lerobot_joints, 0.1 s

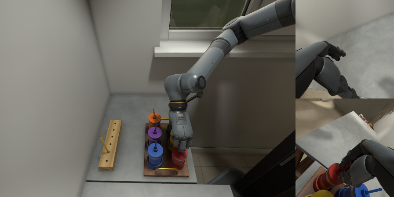R joints -14 55 -13 114 81 -53 -55, 404 -282 171, 3 7 -100, 43 90 8, 9, tips 17 35 124, 25 61 126, 6 60 125, -13 40 65. L joints -6 11 -40 130 -18 -89 36, 430 85 303, 0 0 -100, -100 0 0, 96, tips 17 13 122, 29 -106 123, 6 -107 125, -18 -107 121. Torso joints 886. Base. Camera 661 -81 686, -35 -64 -69, -87 49 -1
{"right_j1.pos": -14.4, "right_j2.pos": 55.1, "right_j3.pos": -12.6, "right_j4.pos": 114.3, "right_j5.pos": 80.7, "right_j6.pos": -53.2, "right_j7.pos": -55.0, "right_grip.pos": 9, "right_thumb_x.pos": 17.1, "right_thumb_y.pos": 35.1, "right_thumb_z.pos": 123.7, "right_index_x.pos": 24.7, "right_index_y.pos": 60.6, "right_index_z.pos": 125.8, "right_middle_x.pos": 5.6, "right_middle_y.pos": 59.9, "right_middle_z.pos": 124.5, "right_ring_x.pos": -13.2, "right_ring_y.pos": 40.5, "right_ring_z.pos": 65.0, "left_j1.pos": -6.0, "left_j2.pos": 11.1, "left_j3.pos": -40.2, "left_j4.pos": 129.9, "left_j5.pos": -18.4, "left_j6.pos": -89.0, "left_j7.pos": 36.2, "left_grip.pos": 100, "left_thumb_x.pos": 16.8, "left_thumb_y.pos": 12.6, "left_thumb_z.pos": 122.0, "left_index_x.pos": 29.1, "left_index_y.pos": -106.0, "left_index_z.pos": 123.5, "left_middle_x.pos": 5.6, "left_middle_y.pos": -106.9, "left_middle_z.pos": 124.6, "left_ring_x.pos": -18.0, "left_ring_y.pos": -107.0, "left_ring_z.pos": 121.0, "t1.pos": 885.6, "forward.pos": 0.0, "left.pos": 0.0, "turn_left.pos": 0.0}

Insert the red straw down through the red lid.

{"right_j1.pos": -14.3, "right_j2.pos": 55.0, "right_j3.pos": -12.7, "right_j4.pos": 114.2, "right_j5.pos": 80.7, "right_j6.pos": -53.2, "right_j7.pos": -55.1, "right_grip.pos": 27, "right_thumb_x.pos": 17.0, "right_thumb_y.pos": 26.9, "right_thumb_z.pos": 123.3, "right_index_x.pos": 25.7, "right_index_y.pos": 70.6, "right_index_z.pos": 124.8, "right_middle_x.pos": 5.6, "right_middle_y.pos": 69.9, "right_middle_z.pos": 124.5, "right_ring_x.pos": -13.2, "right_ring_y.pos": 39.7, "right_ring_z.pos": 66.4, "left_j1.pos": -6.0, "left_j2.pos": 11.1, "left_j3.pos": -40.2, "left_j4.pos": 129.9, "left_j5.pos": -18.3, "left_j6.pos": -89.0, "left_j7.pos": 36.1, "left_grip.pos": 100, "left_thumb_x.pos": 16.8, "left_thumb_y.pos": 12.6, "left_thumb_z.pos": 122.0, "left_index_x.pos": 29.1, "left_index_y.pos": -106.0, "left_index_z.pos": 123.5, "left_middle_x.pos": 5.6, "left_middle_y.pos": -106.9, "left_middle_z.pos": 124.6, "left_ring_x.pos": -18.0, "left_ring_y.pos": -107.0, "left_ring_z.pos": 121.0, "t1.pos": 885.5, "forward.pos": 0.1, "left.pos": 0.0, "turn_left.pos": 0.0}
